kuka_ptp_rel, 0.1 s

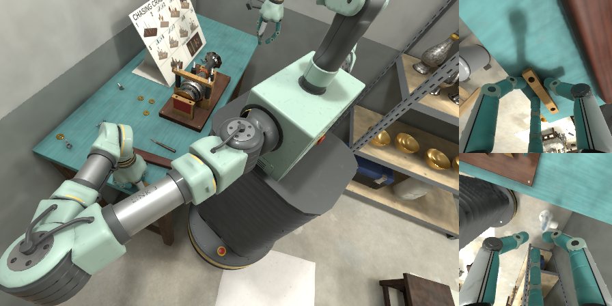R joints 131 65 -115 119 -108 115 -89, 382 -341 1031, 0 0 -100, 21 -98 0, 27, tips 0 -22 147, 18 11 147, -18 10 147. L joints 84 88 -103 139 -129 93 -42, 255 379 816, -6 -3 -100, 42 -91 0, 35, tips 0 25 147, 22 -13 146, -22 -13 147. Torso joints 308. Base. Camera -83 478 1522, 27 -50 -83, -71 -68 18

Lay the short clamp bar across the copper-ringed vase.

R: GRIP(26.5)
L: GRIP(15.5)
L: SET_index({index_x -2.5, index_y 0.9, index_z 0.1})
L: SET_middle({middle_x 1.9, middle_y 0.9, middle_z 0.1})
